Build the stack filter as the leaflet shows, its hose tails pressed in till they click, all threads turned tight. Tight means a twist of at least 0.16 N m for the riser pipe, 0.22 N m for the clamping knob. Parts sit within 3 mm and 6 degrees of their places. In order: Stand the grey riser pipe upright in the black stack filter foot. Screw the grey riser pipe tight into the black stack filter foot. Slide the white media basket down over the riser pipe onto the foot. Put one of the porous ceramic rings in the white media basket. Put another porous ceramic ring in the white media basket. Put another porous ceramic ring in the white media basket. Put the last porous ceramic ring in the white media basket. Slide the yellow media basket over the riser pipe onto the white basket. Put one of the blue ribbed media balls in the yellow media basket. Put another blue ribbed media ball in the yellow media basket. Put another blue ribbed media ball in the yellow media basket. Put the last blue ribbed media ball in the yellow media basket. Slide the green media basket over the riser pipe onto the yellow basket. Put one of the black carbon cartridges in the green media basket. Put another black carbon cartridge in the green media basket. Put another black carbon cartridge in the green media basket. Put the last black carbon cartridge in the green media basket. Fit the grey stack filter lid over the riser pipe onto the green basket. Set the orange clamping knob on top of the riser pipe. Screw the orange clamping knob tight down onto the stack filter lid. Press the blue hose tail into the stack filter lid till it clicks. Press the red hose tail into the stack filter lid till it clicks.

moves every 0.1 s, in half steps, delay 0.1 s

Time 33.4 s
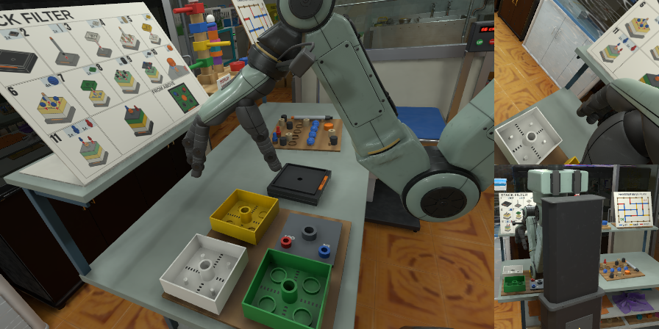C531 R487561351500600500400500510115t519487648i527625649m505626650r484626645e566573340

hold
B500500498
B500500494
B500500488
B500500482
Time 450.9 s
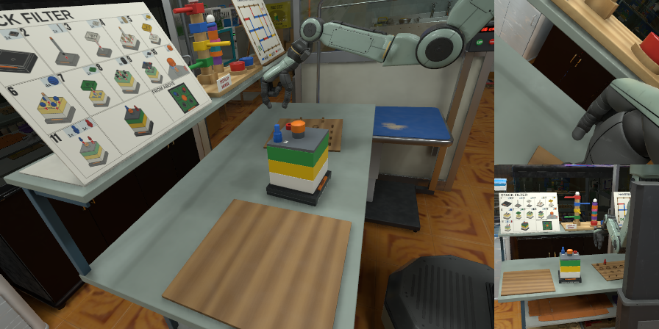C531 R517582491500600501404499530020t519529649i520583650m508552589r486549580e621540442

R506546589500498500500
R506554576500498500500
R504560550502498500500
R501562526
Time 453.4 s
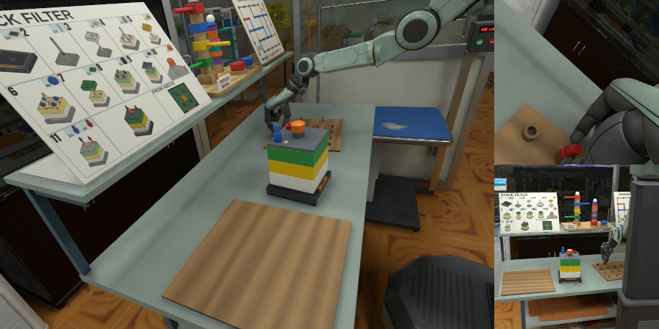C531 R518614508500600501404500527009t520535649i521575650m508552590r486548580e614529455

Rt500504500i501496500
Rt500504500i501496500
Rt500504500i501496500
Rt500504500i500496500
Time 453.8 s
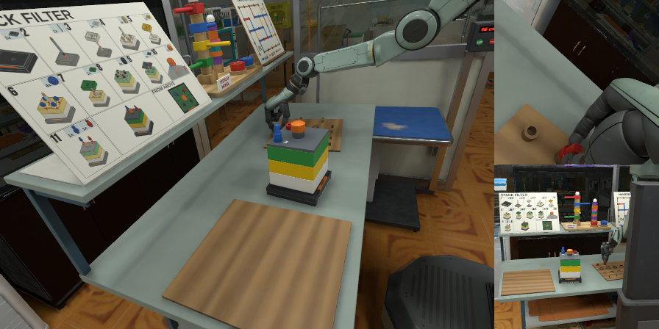C531 R518614508500600501404500527002t520540649i522571650m508552590r486548580e614529455

Rt500502499i500498499m500500499
Rt500506498i500494498m500500497r500500498
Rt501509497i502491497m500499496r500500496
Ri501491497m500500496
Rt501510497i501491497m500500496r500500496
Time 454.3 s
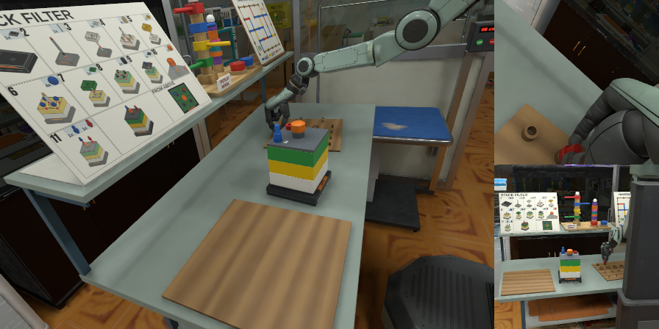C531 R518614508500600501404500527000t519541648i522570650m508552587r486548578e614530455

Ri501491497m500500496r500500497
Rm500500496r500500497
Rm500500496r500501497
hold
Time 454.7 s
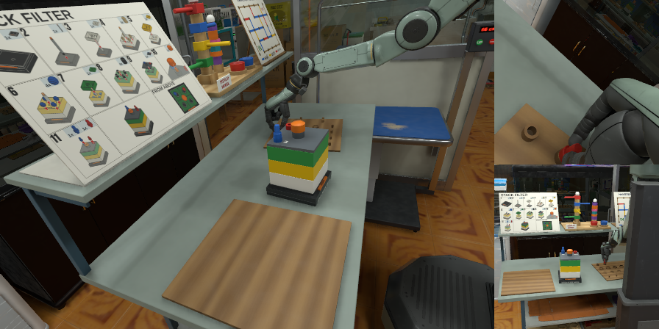C531 R518614508500600501404500527000t519542648i522569650m508552582r487549573e614530455

R500498500m500500496r500501497
R500484500
R502470498m500501497r500501497
R501460485
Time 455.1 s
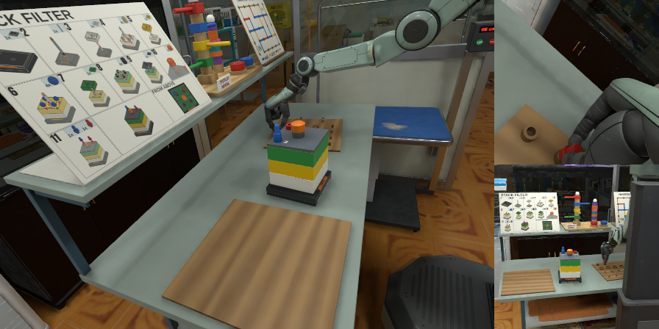C531 R518612508500600501404500527000t519542648i522569650m508553578r486550570e614530455

R501454467500498500500
R504448448m500501499r500501499
R505444436500498500500
R505440425498496502500
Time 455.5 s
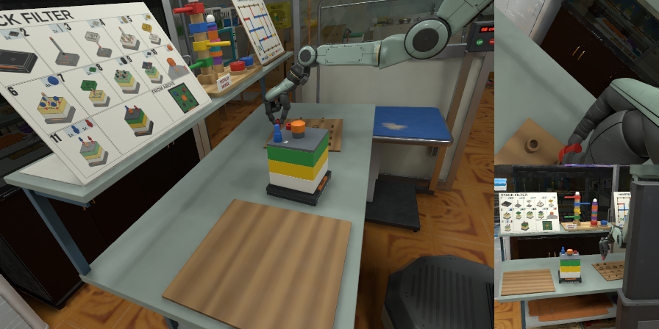C531 R518602502500600501404499526001t519542648i522569650m508554576r486551568e619536449

R504436422498496502500
R504436420500496500500
R504436420500496500500
R504436420
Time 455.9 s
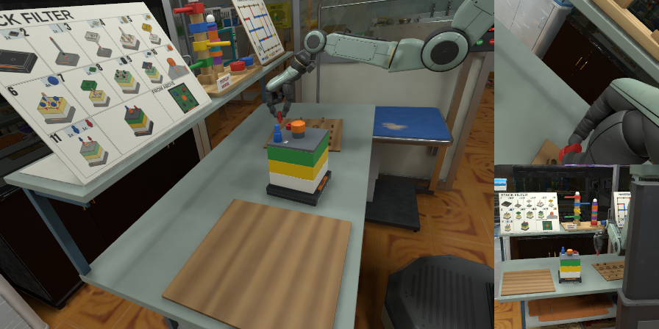C531 R519588485498600502403498524001t519542648i522569650m508554576r486551567e625543439

R504436420498496500500
R504434420
R504436420498496500500
R504434420
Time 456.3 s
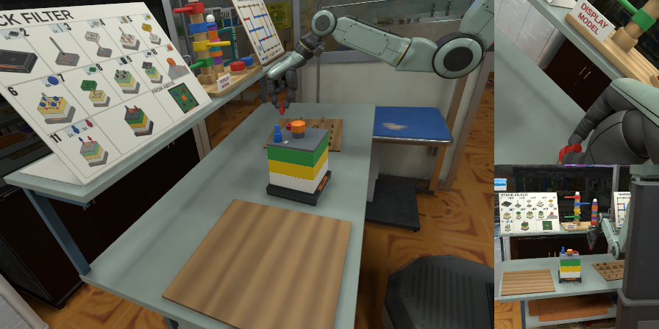C531 R520574468497600502403496522001t519542648i522569650m508554576r486551567e627545432

R504434420500496500500
R504436420500496500500
R504440420498496500500
R503454424498496500500
